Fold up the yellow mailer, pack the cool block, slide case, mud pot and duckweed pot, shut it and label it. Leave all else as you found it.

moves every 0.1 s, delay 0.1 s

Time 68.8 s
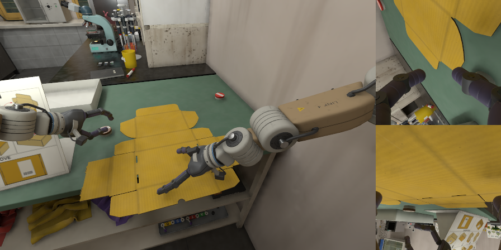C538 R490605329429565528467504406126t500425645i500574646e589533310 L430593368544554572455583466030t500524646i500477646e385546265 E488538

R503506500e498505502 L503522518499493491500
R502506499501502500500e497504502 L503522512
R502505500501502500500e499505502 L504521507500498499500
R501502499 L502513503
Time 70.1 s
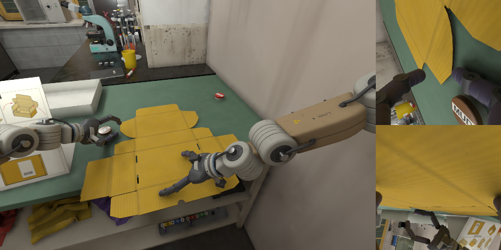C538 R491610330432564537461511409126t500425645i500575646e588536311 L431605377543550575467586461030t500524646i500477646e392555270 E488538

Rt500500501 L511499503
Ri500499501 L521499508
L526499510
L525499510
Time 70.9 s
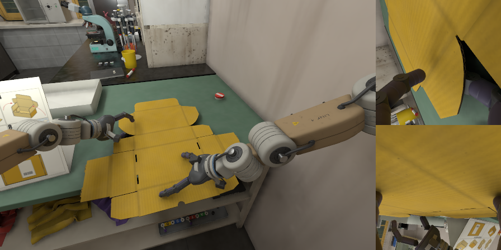C538 R491611330431564533461505408126t500425646i500574647e589536310 L443606382543551575467586461030t500524646i500477646e402555275 E488538

R500498500492500504500t500501500
R501500500492500503500 Lt500499499
R501502500491500504500t500502500 Lt500498499
R501503500491500504500 L500496498501501501500
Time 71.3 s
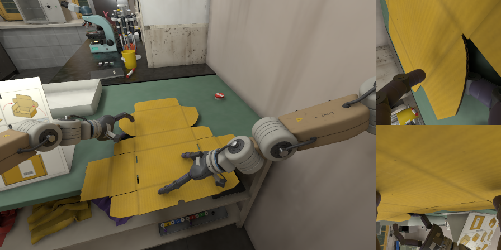C538 R491610330427563526460493408126t500423645i500574647e592537310 L443606382543550575467586461031t500525646i500477646e402556275 E488538

R502505500493500502500t500503501 L502486495505508507500
Rt500504501 L504475491509515514500
R501507498 L505471487511518517500t500497499
L506472484511518516500
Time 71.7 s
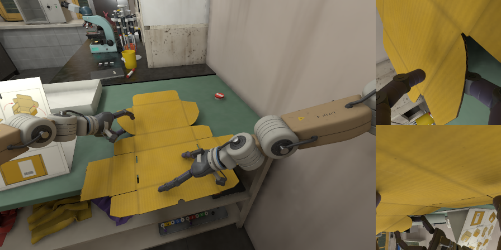C538 R491609331427563525460491409126t500424645i500574647e592538310 L444598379548550572447582479031t500525646i500477646e398550274 E488538

Rt500504502 L507473481511518516500
L507474478512519517500t500496499e486475492
Rt500505503 L507477475512519516500e486476491
L508481473512519516500t500495499
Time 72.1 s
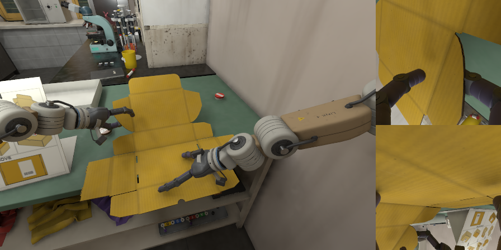C538 R491609331427563525460491409126t500424645i500574647e592538310 L447589371554550568428570506031t500525646i500477646e392543272 E488538

L508485472512519516500
Rt500506502 L508487470511519516500
L508490469510519517500
L509494469509519518500t500495499
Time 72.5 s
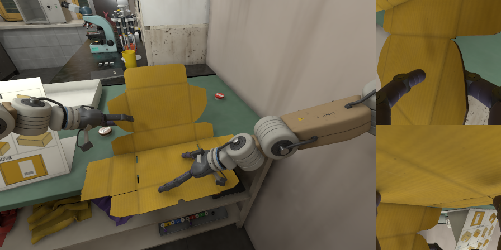C538 R491609331427563526460491409126t500424646i500574647e592538310 L450584359560552561420547538030t500524646i500477646e386535266 E488538

L508498470508519517500
Rt500506503 L507500470508519517500e499480494
L507504470509519516500
Rt500507503 L507507469510521516500t500497500
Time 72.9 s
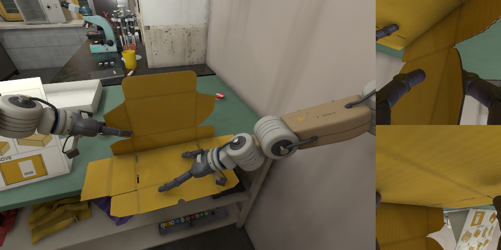C538 R491609331427563526460491409126t500424646i500574647e592538310 L453583346561560552426519565029t500523646i500477646e383526263 E488538

L505510470511521514500
L504513471513521512500
L503516474513521510500
L502517477512519509500t500498499
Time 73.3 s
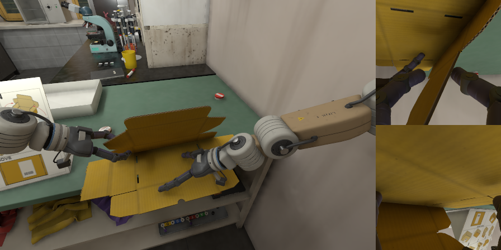C538 R491609331427563526460491409126t500425646i500574647e592538310 L455590332564564543453488588028t500522647i500477646e380524259 E488538

Rt500507502 L501511485508512505500
hold
Lt500499499
Rt500507502
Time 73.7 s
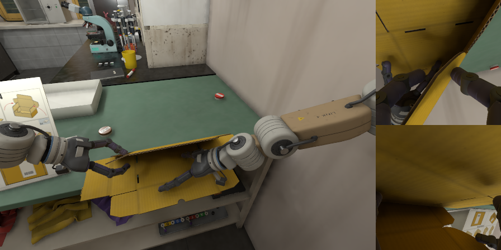C538 R491609331427563526460491409126t500425646i500574647e592538310 L456593328565564540463480591028t500522646i500477646e379525258 E488538

hold
hold
L485496489t500499500
L471494479
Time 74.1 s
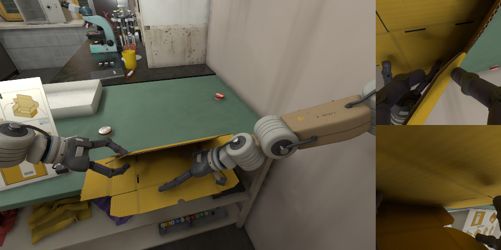C538 R491609331427563526460491409126t500425646i500574647e592538310 L455593328565564540463480591029t500523646i500477646e379525258 E488538

L467494475499499499500t500499500e476506467
L471496475497498498500t500500499e479507468
L490500478491492493500t500501500
Rt500508503 L510504481485487489500
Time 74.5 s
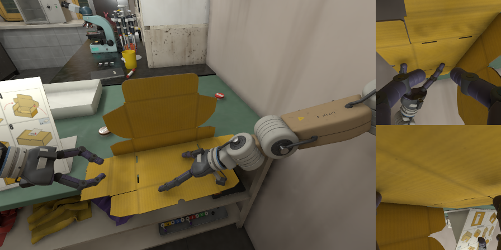C538 R491609332427563526460491409126t500425645i500574647e592538310 L443591316566563541457488589029t500523645i500477646e368528242 E488538

L521506484483484487500
L524506485482483486500
Rt500508503 L524506485482483485500
L522505486484485487500
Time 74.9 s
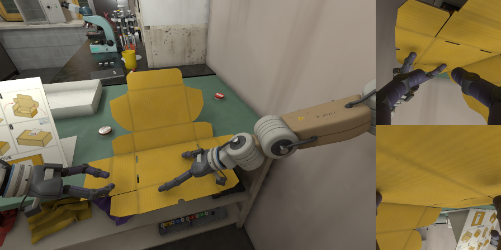C538 R491609332427563526460491409126t500425646i500574647e592538310 L452594310569560541437522574029t500523646i500477646e368532243 E488538

L514503490490490492500
hold
L501499499
hold
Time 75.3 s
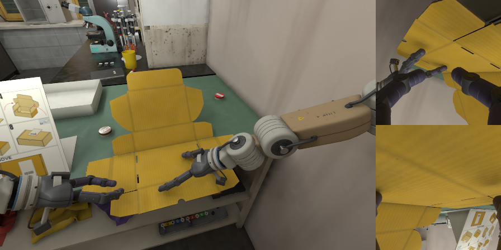C538 R491609332427563526460491409126t500425646i500574647e592538310 L455595307569559542432532566029t500523646i500477646e368534243 E488538

R500505497t500510502i500494499 L502499498499499499500
R500499498495500500500t500514501i500488500 L511502493492493494500
R500493500494501498500e499500500 L520505488486487489500e504506508
R498490508492506493500t500512500i500489499e481477503 L524506484483484486500e505509511
R498490519491512487500t500507499i500489499 L524506483482483485500e505510511
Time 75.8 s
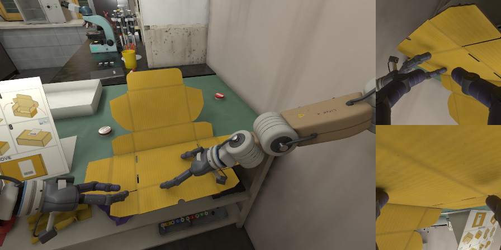C538 R491608332430567524458488410108t500438647i500562647e589533310 L461597304570557543429549551029t500523646i500477646e369536245 E488538

R497492523491515483500i500489500 L523506484483483486500e505513512
R497493524491516482500t500505500i500488500 L524507484483483486500e507515514
R498494525492515481500t500506500i500487500 L524506484483483486500e510517515
R498494524492515481500t500508500i500495500 L524507485483483486500
